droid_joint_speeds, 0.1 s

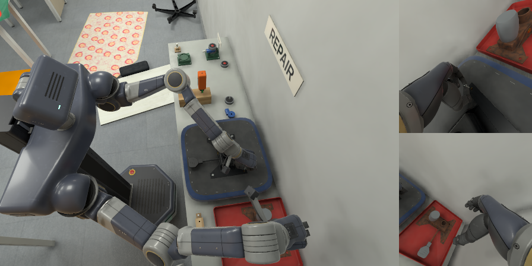R joints 26 98 -28 37 48 -94 -13, 677 -319 360, 0 1 -100, 98 21 0, 88, tips 15 -5 124, 20 98 126, 4 98 125, -13 99 122, -28 99 105. L joints 0 99 -124 56 83 -39 56, 666 -39 82, 5 -2 -100, -97 24 -5, 0, tips 17 -34 106, 19 -56 108, 6 -43 69, -10 -40 62, -21 -39 56. Torso joints 503. Base. Camera 460 -374 1039, 0 49 -87, 100 -3 -2

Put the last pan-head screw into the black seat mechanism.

[0.00, 0.00, 0.00, 0.00, 0.00, 0.00, 0.00, 0.08, 0.000, 0.000, 0.000, 0.000, 0.000, 0.000, 0.000, 0.000, 0.000, 0.000, 0.000, 0.000, 0.000, 0.000, 0.000, 0.00, 0.00, -0.02, 0.04, -0.05, 0.01, 0.08, 1.00, 0.000, 0.000, 0.000, 0.000, 0.000, 0.000, 0.000, 0.000, 0.000, 0.000, 0.000, 0.000, 0.000, 0.000, 0.000, 0.000, 0.000, 0.000, 0.00]
